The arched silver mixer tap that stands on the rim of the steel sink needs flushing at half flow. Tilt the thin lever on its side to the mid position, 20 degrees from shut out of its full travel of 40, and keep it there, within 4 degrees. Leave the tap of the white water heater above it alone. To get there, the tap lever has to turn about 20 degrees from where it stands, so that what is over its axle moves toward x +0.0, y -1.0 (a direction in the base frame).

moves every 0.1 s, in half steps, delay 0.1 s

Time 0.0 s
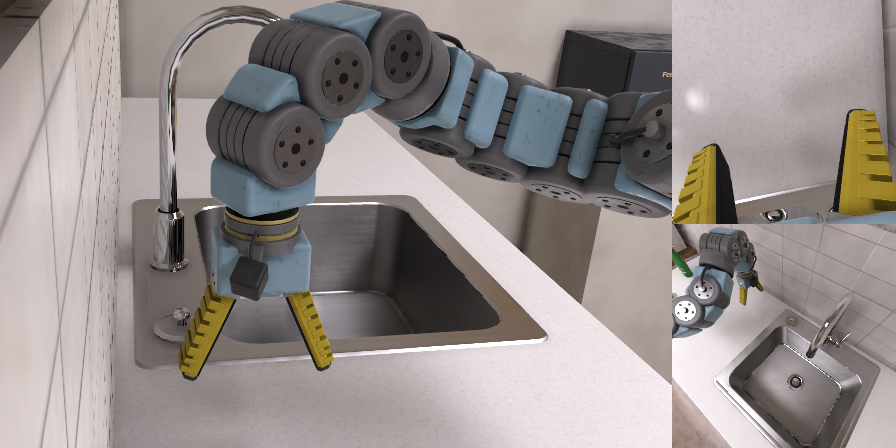C522 R490600406500600500403500476092e533543442

hold
B505500500
B518500500
B534500500
B545500500
B549500500
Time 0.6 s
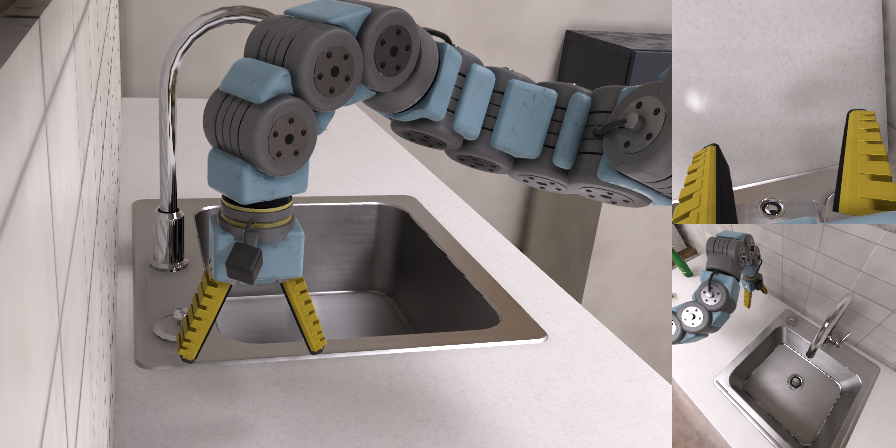C522 R487600418500600500403500476092e530543455

B544500501
B533500501
B516500500
hold
hold
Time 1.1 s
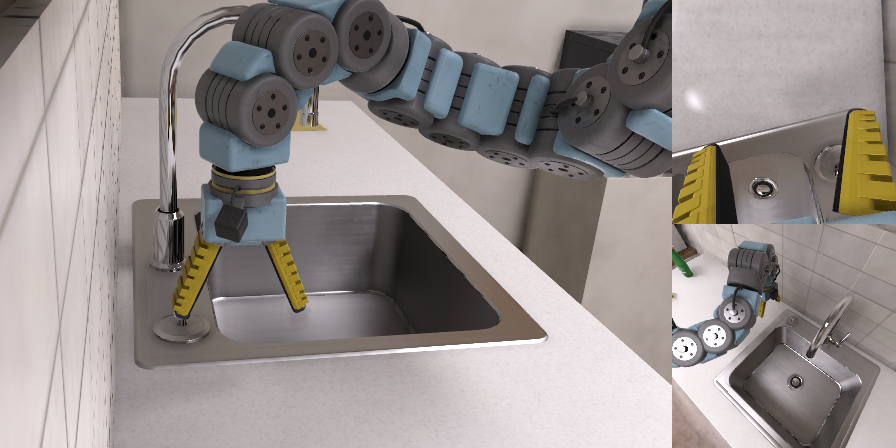C522 R483600433500600500403500476092e526543469

hold
hold
hold
R509500518495504503500
R517498536487506506494e540516554
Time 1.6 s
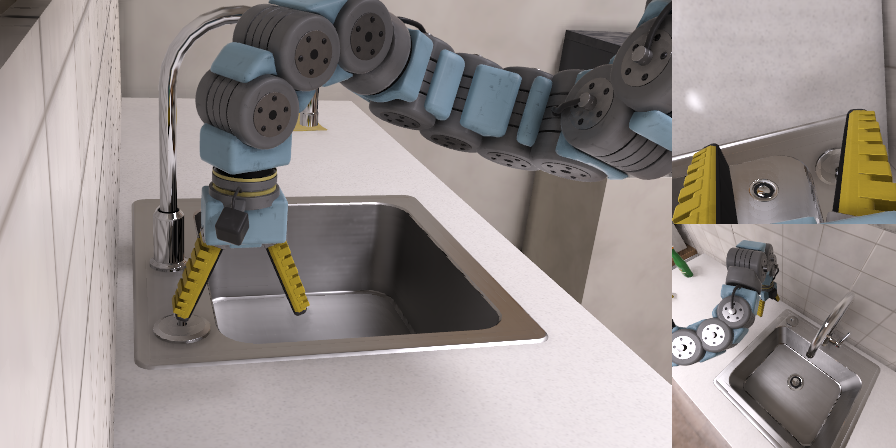C522 R484600433499600498403499477092e527543471

R531498554482510509500e559510576
R537496558480512510500e580502586
R545496560479512508495e589498583
R547494560479514508500e590498576
R547492560479516508496e593500568
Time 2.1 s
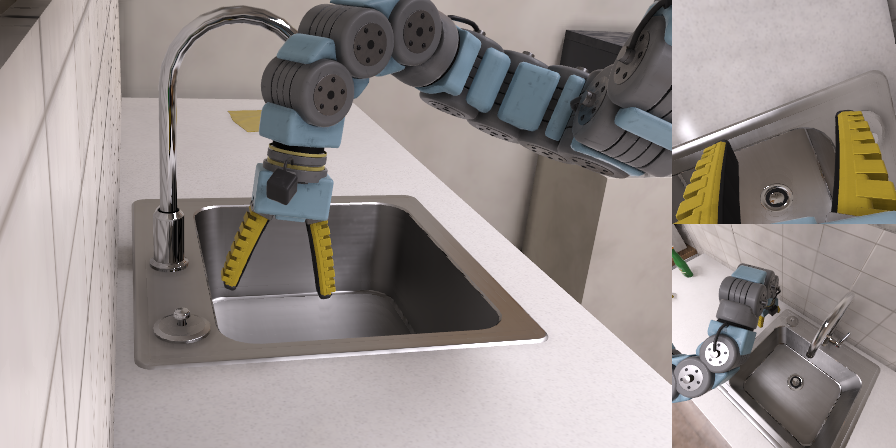C522 R493598447490598484402488487081e543543488

R548490563480516505500
R548488568480516505500
R551488573480518505495
R552488579480520505500
R550488580480522505495
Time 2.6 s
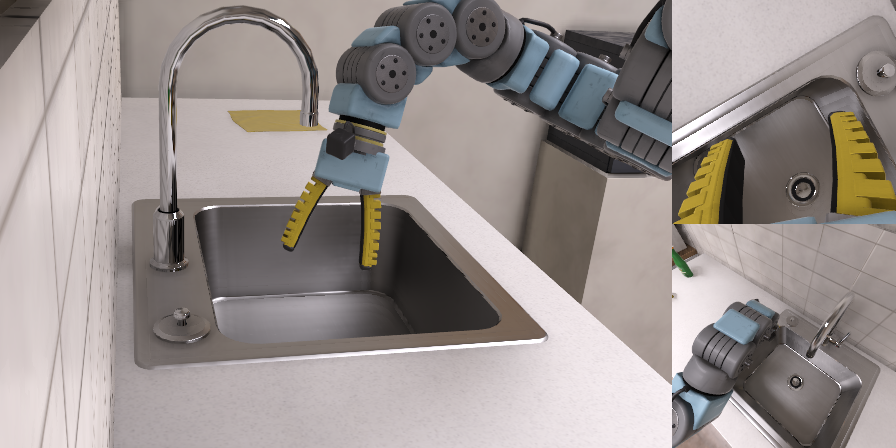C522 R508595468479593469402481508073e575545506

R546486582483522506500e589532523
R544486585483520506495
R539488590480520505500
R534488597481522507495
R524486600482524509500
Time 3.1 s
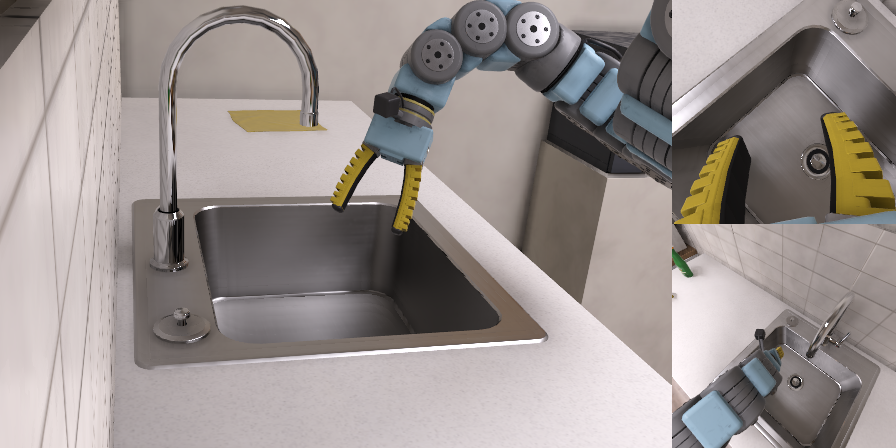C522 R519591489467585459407478529062e593551511

R513484600480524510496
R496482602480524510500
R480480601481524511495e494504534
R461480594482524513500
R444480587484524512494
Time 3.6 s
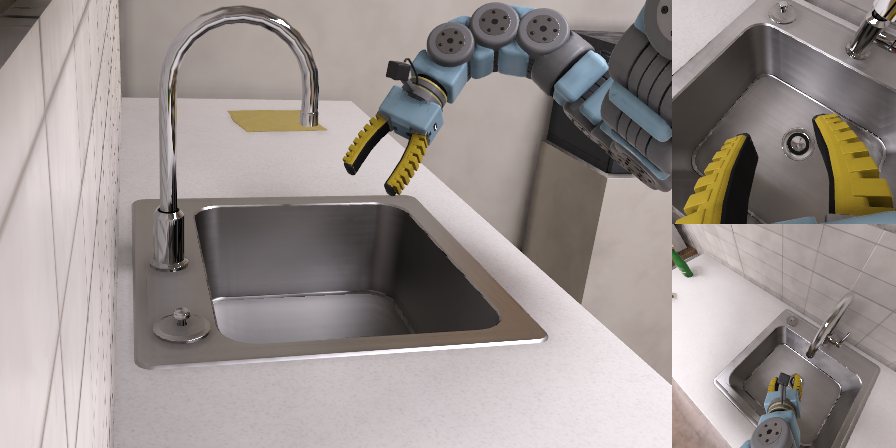C522 R518586519447570452420477555053e598556521

R427478573486522511500
R413480560485522510497
R405482542482522509500
R398484527482522509500
R396488510481520507500
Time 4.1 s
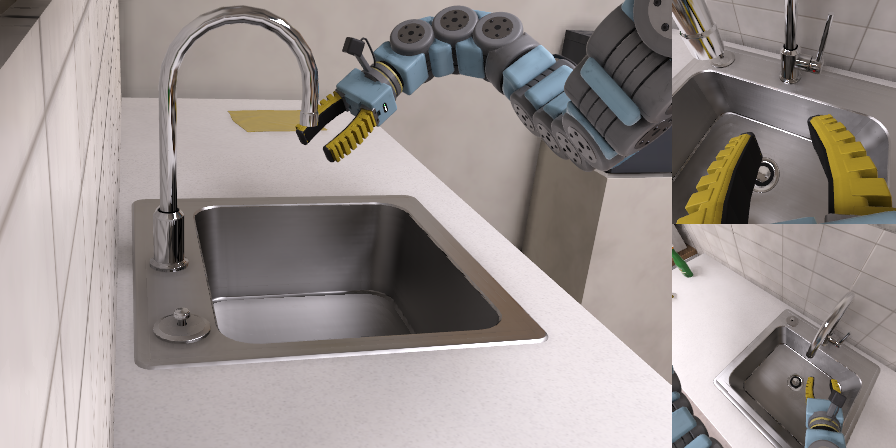C522 R497581533434557451432482571046e583556527

R395490495480518505500
R396496482479516502500
R400498468478512500500
R415498466478510500500
R432500466481508498500e454504478
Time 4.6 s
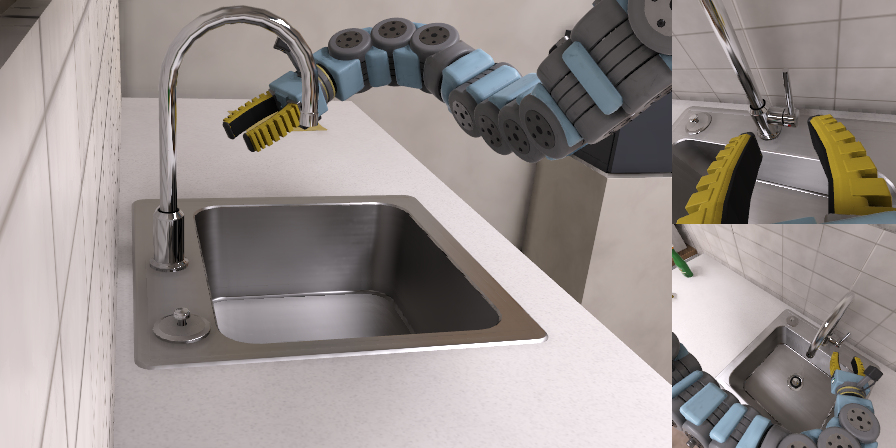C522 R467579528427543448442499581046e557559524

R452500470486506498500e466502481
R466500476488504499500e477500485
R482502486e490506489
Re499506494
hold
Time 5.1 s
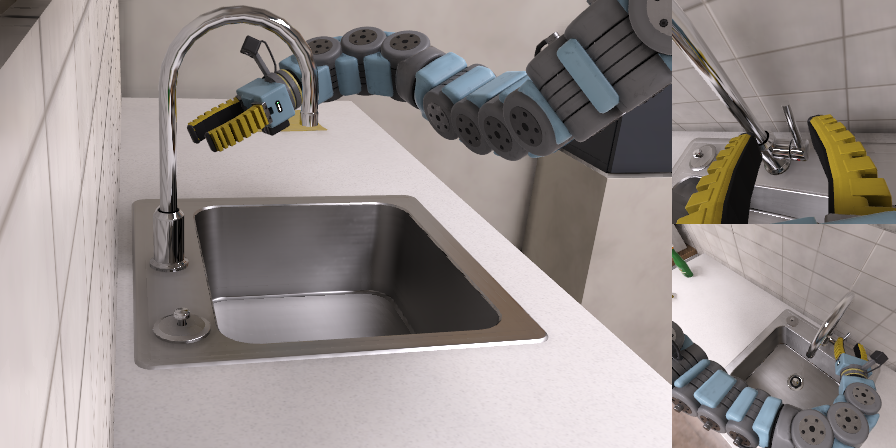C522 R459579523426540446444507583046e551559521

hold
R483510493500500500490
R465520483
R455524475500502500500
R456522474
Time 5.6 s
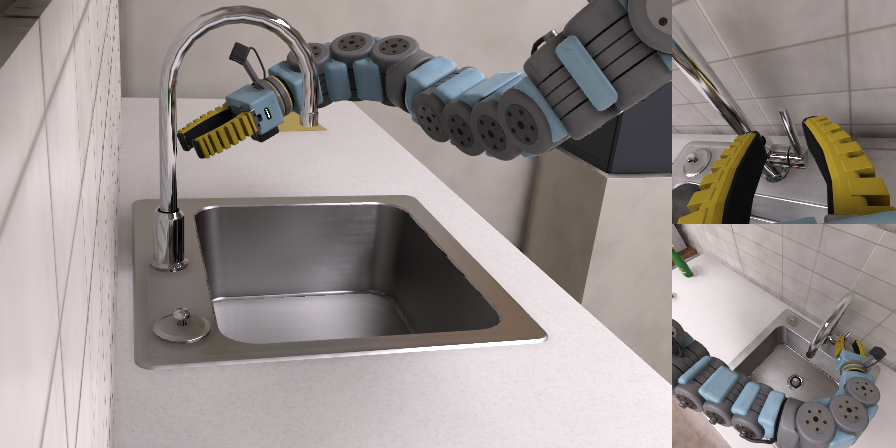C522 R453583520426540446444507583037e545560519

R464518477
R473512482
R483510488
R490504494
R496502497
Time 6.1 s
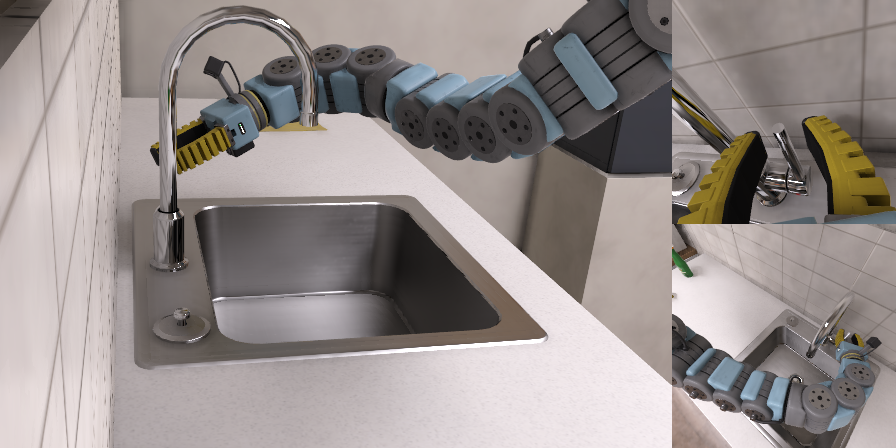C522 R446586516425540447445507583037e540561516

R499500498500500500463
hold
hold
hold
hold
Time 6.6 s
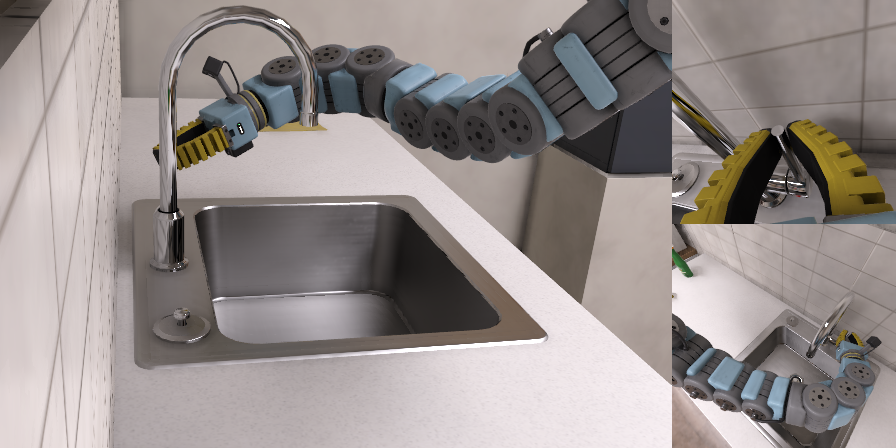C522 R446586516425540447445507583008e540561516

R497502499
R499502498
R502502499499500507500
R507502501495500513500
R514502502495500518500
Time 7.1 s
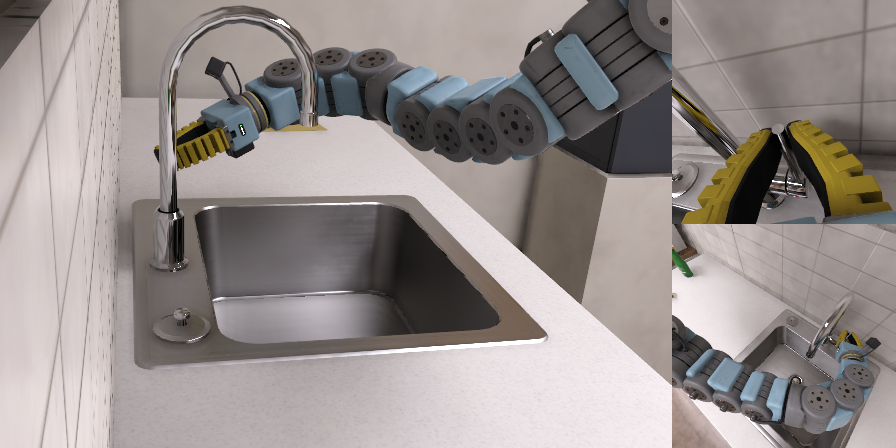C522 R446586516424537446444506583007e541562516

R520502504495500522500
R521504503493500523500
R521504503493500523500
R521506503495500522500
R520506504495500522500
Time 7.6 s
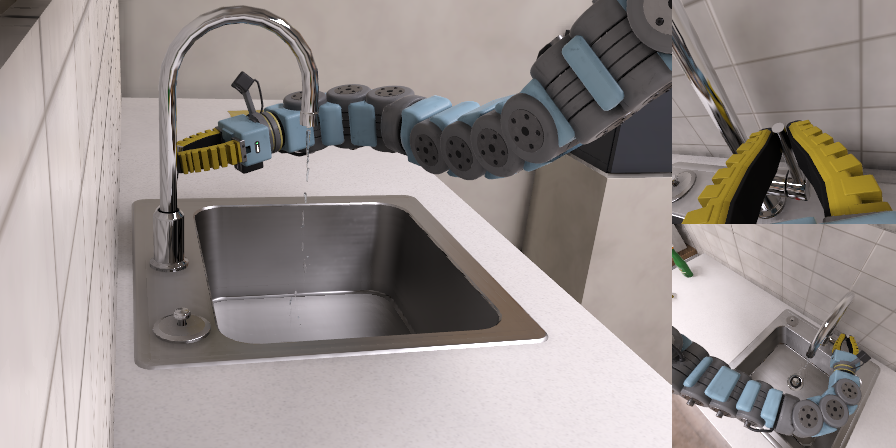C522 R451586517418514445444497583007e548572515

R517506503496500520500
R514506502498500514500
R511506499499500507500
R506504499
hold
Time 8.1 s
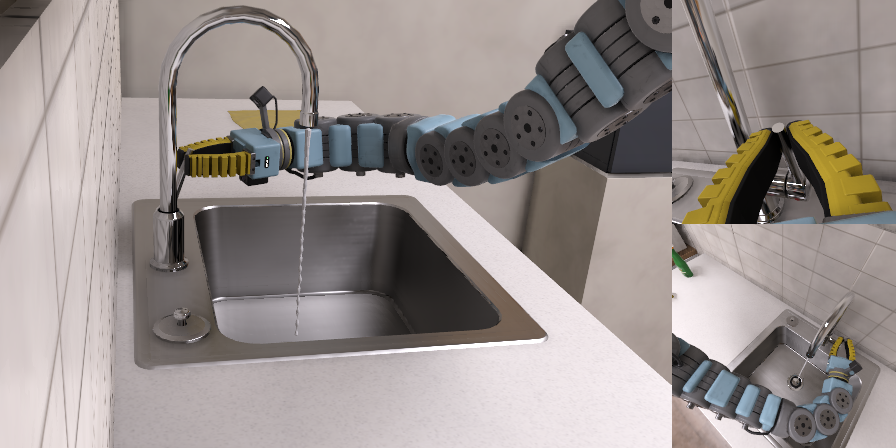C522 R453587518417502445445493583007e549575515

hold
hold
hold
R502500499500500500500
hold
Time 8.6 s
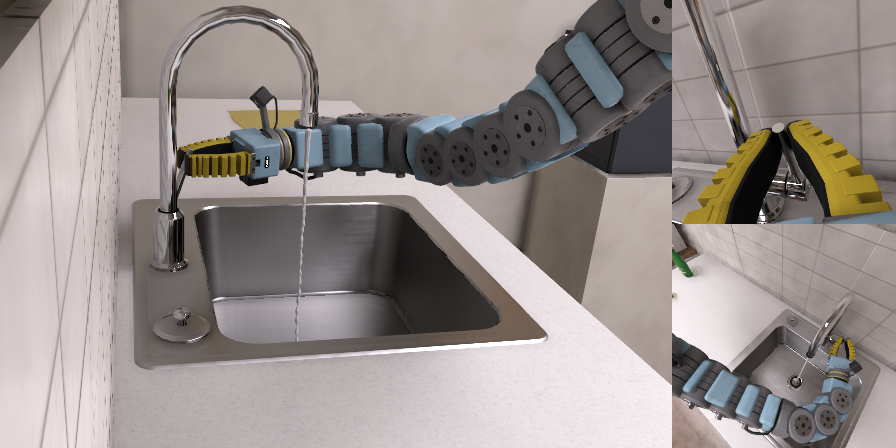C522 R453587518417502445445493583007e549575515

hold
hold
R500500500
hold
hold
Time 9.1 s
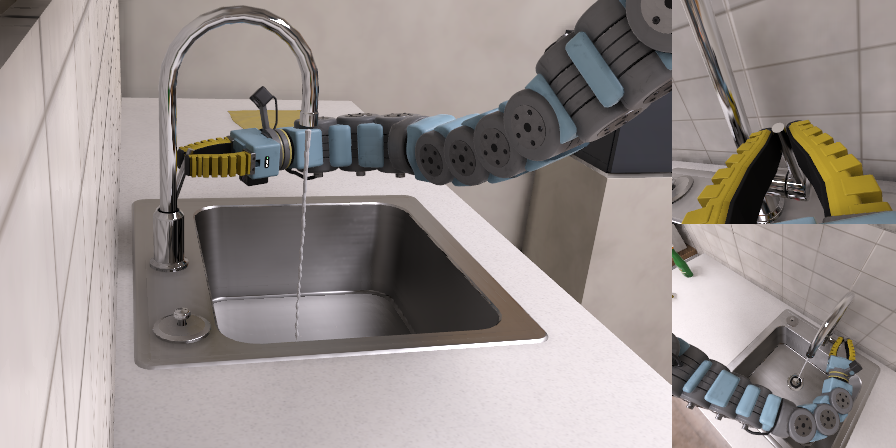C522 R453587518417502445445494583007e549575516

hold
R500500500500500500530
hold
hold
hold
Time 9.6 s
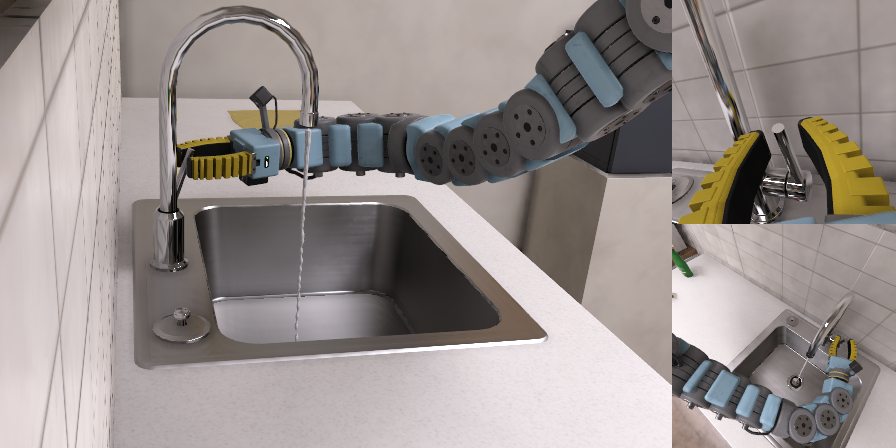C522 R453587518417502445445494583036e549575516

R503500501
R517502507502500499500
R536502520502500499523
R554500534
R564498545500500500540
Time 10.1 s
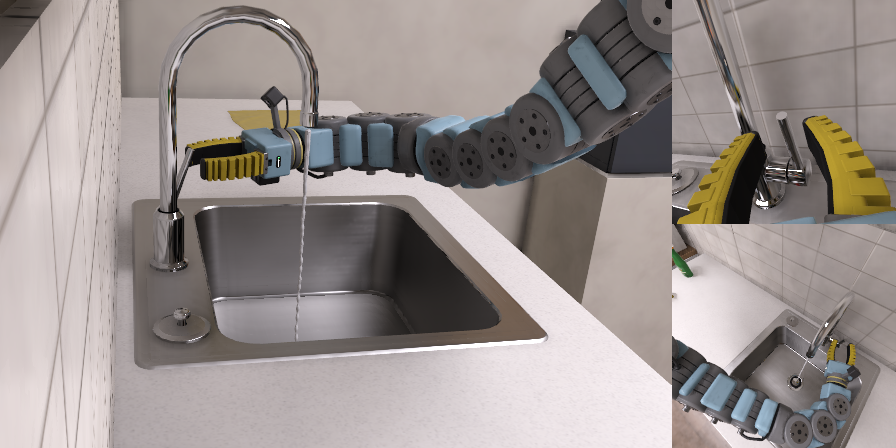C522 R461587522417503445445493583053e555576517

R567496547500500500527
R565496546
R551496535
R535496525
R517498512
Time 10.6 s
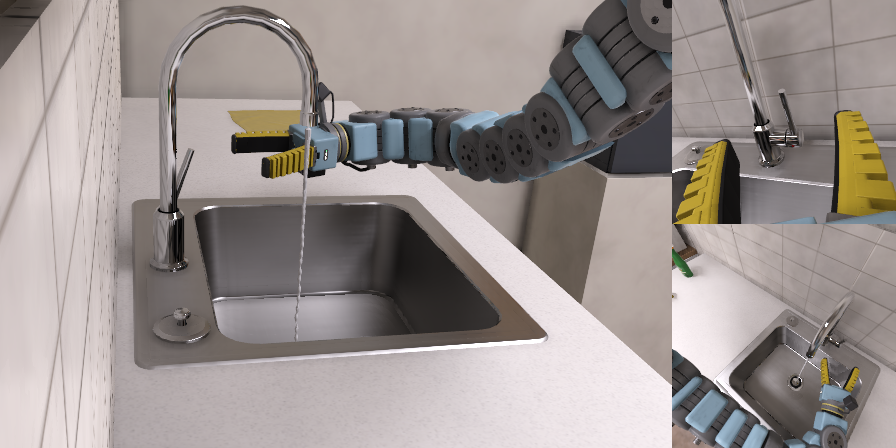C522 R476587532416504446445493584080e565575523

hold
hold
hold
R500500500
hold
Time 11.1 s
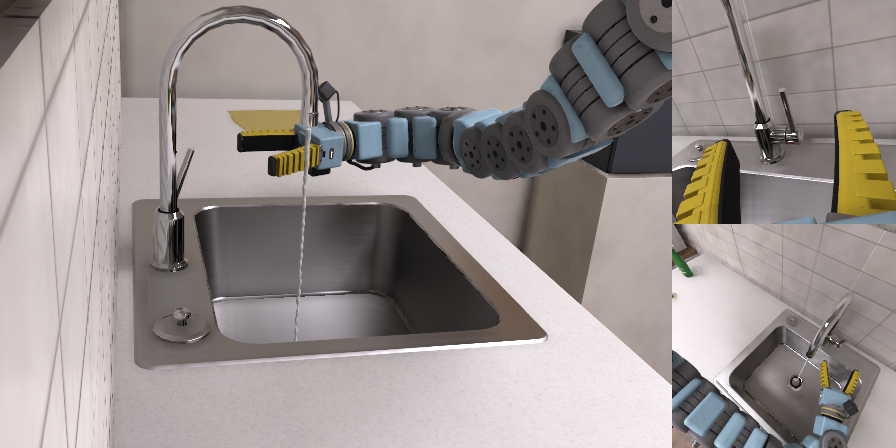C522 R477586533417503445445493583080e566574524

hold
hold
hold
hold
hold
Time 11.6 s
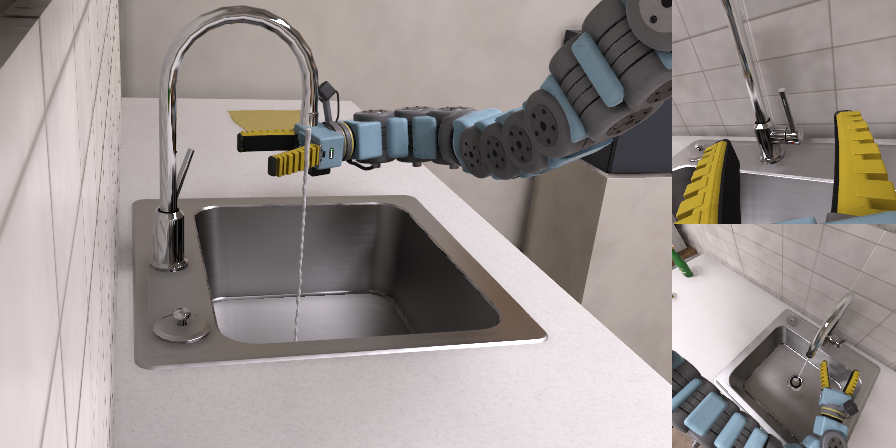C522 R477586533417503445445493583080e566574524

hold
hold
hold
hold
hold
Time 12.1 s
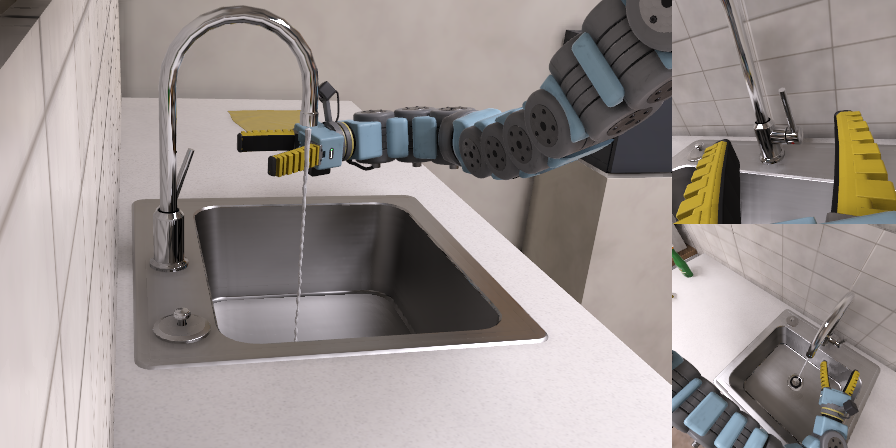C522 R477586533417503445445493583080e566574524

hold
hold
hold
hold
hold
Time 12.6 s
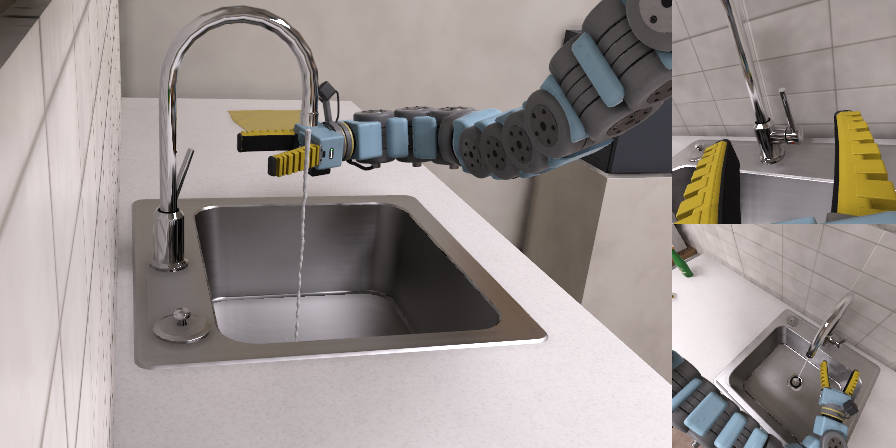C522 R477586533417503445445493583080e566574524

done
